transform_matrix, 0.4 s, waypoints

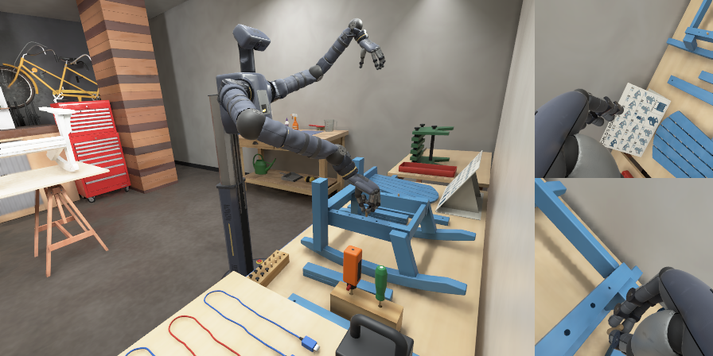R 602 -317 258, -1 0 -100, 100 -8 -1, 1, tips 15 38 124, 24 53 125, 7 54 125, -10 40 64, -21 40 57. L 588 384 772, 4 30 -95, -76 63 17, 96, tips 15 12 123, 21 -106 124, 4 -106 125, -13 -107 122, -28 -104 102. Base. Camera 601 -1226 664, -36 88 -30, 93 35 -7
right matrix: 0.080 0.997 -0.006 0.602 0.997 -0.080 0.001 -0.317 0.001 -0.006 -1.000 0.258; gripper: 0.001; thumb: 0.015 0.038 0.124; index: 0.024 0.053 0.125; middle: 0.007 0.054 0.125; ring: -0.010 0.040 0.064; little: -0.021 0.040 0.057
left matrix: -0.649 -0.760 0.041 0.588 -0.717 0.628 0.301 0.384 -0.254 0.166 -0.953 0.772; gripper: 0.096; thumb: 0.015 0.012 0.123; index: 0.021 -0.106 0.124; middle: 0.004 -0.106 0.125; ring: -0.013 -0.107 0.122; little: -0.028 -0.104 0.102
base: 0.000 0.000 0.000

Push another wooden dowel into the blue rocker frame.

right matrix: 0.081 0.997 -0.001 0.636 0.997 -0.081 -0.002 -0.294 -0.002 -0.001 -1.000 0.238; gripper: 0.000; thumb: 0.015 0.039 0.124; index: 0.023 0.052 0.125
left matrix: -0.649 -0.760 0.040 0.588 -0.718 0.628 0.300 0.384 -0.253 0.166 -0.953 0.772
